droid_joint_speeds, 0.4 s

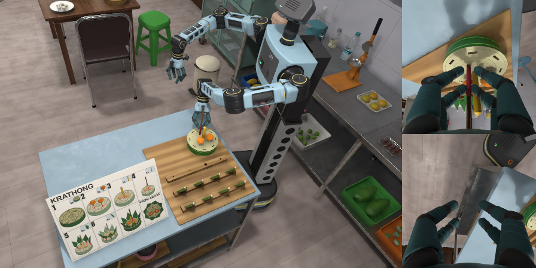R joints 71 55 -85 89 -94 72 87, 516 -263 952, 5 17 -98, -59 80 11, 36, tips 19 -26 131, 19 26 131, -19 26 131, -19 -26 131. L joints 80 5 -114 84 -107 93 -107, 423 74 901, 8 48 -87, -98 19 1, 16, tips 19 16 131, 19 -16 131, -19 -11 129, -19 10 129. Torso joints 799. Base. Camera 749 1115 2076, -20 -63 -75, -98 18 11

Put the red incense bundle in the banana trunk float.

[0.00, 0.00, 0.00, 0.00, 0.00, 0.00, 0.00, 0.68, 0.000, 0.000, 0.000, 0.000, 0.000, 0.000, 0.000, 0.000, 0.000, 0.000, 0.000, 0.000, -0.02, -0.01, -0.01, -0.03, -0.01, -0.02, -0.01, 0.86, 0.000, 0.000, 0.000, 0.000, 0.000, 0.000, 0.000, 0.000, 0.000, 0.000, 0.000, 0.000, 0.000, 0.000, 0.000, 0.000]
